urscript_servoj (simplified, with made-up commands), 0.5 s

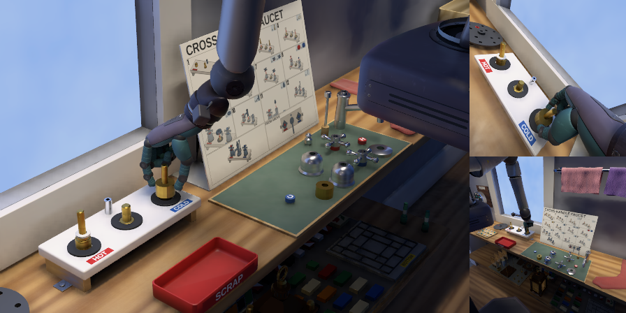R joints -17 75 -4 95 -38 -31 24, 529 184 87, -4 8 -100, 83 56 1, 22, tips 17 22 124, 14 73 126, 6 45 69, -10 41 62, -22 41 56. Torso joints 869. Base. Camera -370 872 734, 64 -61 -47, -69 -73 1
servoj([-0.2943, 1.3021, -0.0756, 1.6586, -0.6597, -0.5462, 0.4185])
rq_move(197)
set_thumb([0.017, 0.022, 0.124])
set_index([0.014, 0.073, 0.126])
set_middle([0.006, 0.045, 0.069])
set_ring([-0.010, 0.041, 0.062])
set_little([-0.022, 0.041, 0.056])
set_torso([0.869])
set_base([0.000, 0.000, 0.0000])

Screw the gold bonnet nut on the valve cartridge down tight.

servoj([-0.2948, 1.3016, -0.0755, 1.6582, -0.6594, -0.5444, 0.4192])
rq_move(233)
set_thumb([-0.004, 0.032, 0.124])
set_index([0.034, 0.063, 0.125])
set_middle([0.006, 0.045, 0.068])
set_little([-0.021, 0.041, 0.056])
set_base([0.000, 0.000, 0.0001])
